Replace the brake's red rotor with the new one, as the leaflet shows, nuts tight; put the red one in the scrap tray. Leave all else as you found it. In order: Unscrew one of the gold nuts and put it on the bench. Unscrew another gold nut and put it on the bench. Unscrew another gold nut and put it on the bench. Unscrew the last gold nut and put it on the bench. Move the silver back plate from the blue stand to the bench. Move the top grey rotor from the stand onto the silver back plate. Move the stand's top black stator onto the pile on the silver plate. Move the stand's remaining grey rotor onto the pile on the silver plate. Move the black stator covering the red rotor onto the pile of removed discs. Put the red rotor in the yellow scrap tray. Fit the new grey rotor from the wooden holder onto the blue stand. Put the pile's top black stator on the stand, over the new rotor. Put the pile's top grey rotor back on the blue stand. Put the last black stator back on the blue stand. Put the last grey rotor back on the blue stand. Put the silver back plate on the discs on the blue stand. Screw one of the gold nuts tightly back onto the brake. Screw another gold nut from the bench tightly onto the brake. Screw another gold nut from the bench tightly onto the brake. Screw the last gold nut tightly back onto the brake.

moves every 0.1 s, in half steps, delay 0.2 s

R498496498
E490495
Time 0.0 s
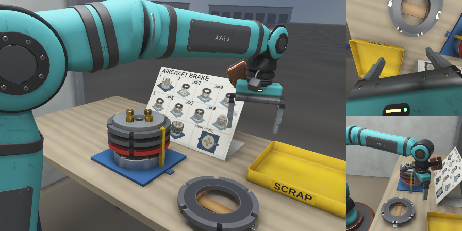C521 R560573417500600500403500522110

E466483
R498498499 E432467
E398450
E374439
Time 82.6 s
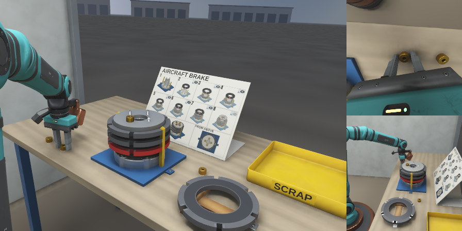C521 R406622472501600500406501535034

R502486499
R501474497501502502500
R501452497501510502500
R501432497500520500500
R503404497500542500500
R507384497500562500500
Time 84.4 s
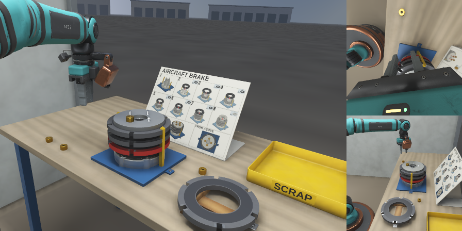C521 R436573461499600500526500597034

R626502455499576498500
R617506458499572498500
R590522469499560499500
R558536480499544499500
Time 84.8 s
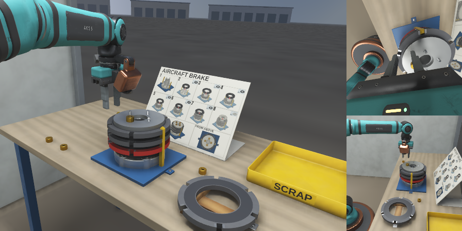C521 R459573454499600500566501575034

R527544490500526497500
R510542495
R502528497
R499512497500500500500
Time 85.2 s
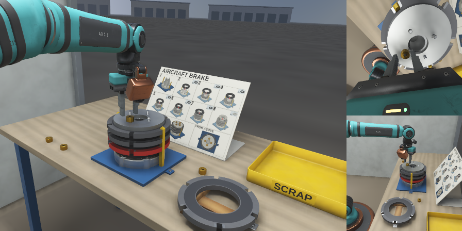C521 R471577450499600500585501553034

hold
hold
R499498497500500500466
hold
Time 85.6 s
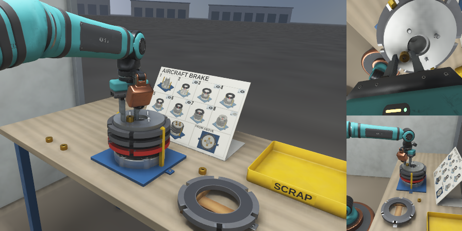C521 R471582449500600500586500550034

hold
hold
R498498499500492500500
R498498499500454500500
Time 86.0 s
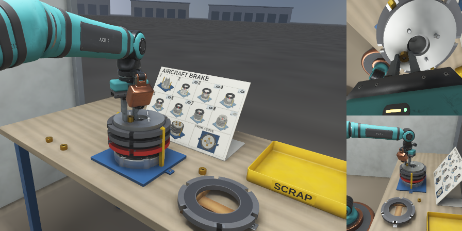C521 R471582449500600500586500550023

R498498499500410500500
R498498499500378500500
R499498499500368500500
R499498498501366502500
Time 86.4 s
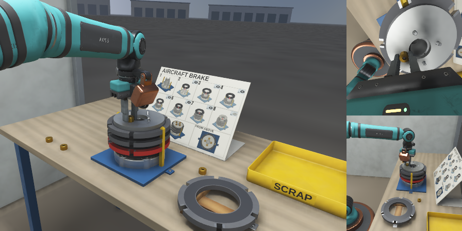C521 R471582449500600499567500575023

R499498498500364500500
R500498498500364500500
R498498498500366500500
R498498498500366500500
